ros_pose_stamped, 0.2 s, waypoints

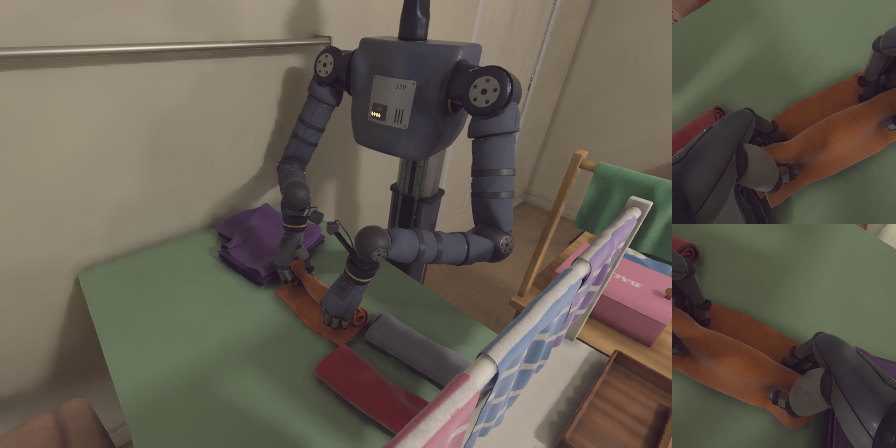R 415 -22 837, -34 30 -89, 91 -15 -39, 17, tips 16 31 125, 21 63 126, 4 62 125, -12 60 121, -28 61 109. L 438 117 837, -42 -17 -89, -91 15 39, 18, tips 15 -31 125, 21 -64 125, 4 -64 125, -12 -65 121, -28 -64 109. Base. Camera 909 486 1441, -66 -54 -53, -65 76 3
right_pose: {position: {x: 0.4150, y: -0.0215, z: 0.8366}, orientation: {x: -0.757, y: -0.611, z: 0.037, w: 0.229}}
right_gripper: {position: 0.0166}
right_thumb: {thumb_x: 0.0161, thumb_y: 0.0306, thumb_z: 0.1247}
right_index: {index_x: 0.0206, index_y: 0.0625, index_z: 0.1258}
right_middle: {middle_x: 0.0037, middle_y: 0.0618, middle_z: 0.1252}
right_ring: {ring_x: -0.0124, ring_y: 0.0596, ring_z: 0.1215}
right_little: {little_x: -0.0276, little_y: 0.0613, little_z: 0.1092}
left_pose: {position: {x: 0.4376, y: 0.1168, z: 0.8368}, orientation: {x: 0.647, y: -0.726, z: -0.075, w: 0.219}}
left_gripper: {position: 0.0179}
left_thumb: {thumb_x: 0.0154, thumb_y: -0.0313, thumb_z: 0.1247}
left_index: {index_x: 0.0211, index_y: -0.0641, index_z: 0.1254}
left_middle: {middle_x: 0.0038, middle_y: -0.0643, middle_z: 0.1251}
left_ring: {ring_x: -0.0123, ring_y: -0.0647, ring_z: 0.1210}
left_little: {little_x: -0.0278, little_y: -0.0639, little_z: 0.1092}
base: {forward: 0.0000, left: 0.0000, turn_left: 0.000}

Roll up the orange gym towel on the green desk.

right_pose: {position: {x: 0.4209, y: -0.0224, z: 0.8359}, orientation: {x: -0.759, y: -0.621, z: 0.004, w: 0.195}}
right_gripper: {position: 0.0288}
right_thumb: {thumb_x: 0.0147, thumb_y: 0.0239, thumb_z: 0.1241}
right_index: {index_x: 0.0211, index_y: 0.0696, index_z: 0.1247}
right_middle: {middle_x: 0.0037, middle_y: 0.0677, middle_z: 0.1252}
right_ring: {ring_x: -0.0124, ring_y: 0.0682, ring_z: 0.1213}
right_little: {little_x: -0.0275, little_y: 0.0709, little_z: 0.1092}
left_pose: {position: {x: 0.4439, y: 0.1156, z: 0.8372}, orientation: {x: 0.648, y: -0.737, z: -0.037, w: 0.190}}
left_gripper: {position: 0.0326}
left_thumb: {thumb_x: 0.0141, thumb_y: -0.0229, thumb_z: 0.1232}
left_index: {index_x: 0.0207, index_y: -0.0703, index_z: 0.1245}
left_middle: {middle_x: 0.0047, middle_y: -0.0711, middle_z: 0.1248}
left_ring: {ring_x: -0.0124, ring_y: -0.0697, ring_z: 0.1217}
left_little: {little_x: -0.0274, little_y: -0.0714, little_z: 0.1091}
base: {forward: -0.0004, left: 0.0000, turn_left: 0.001}
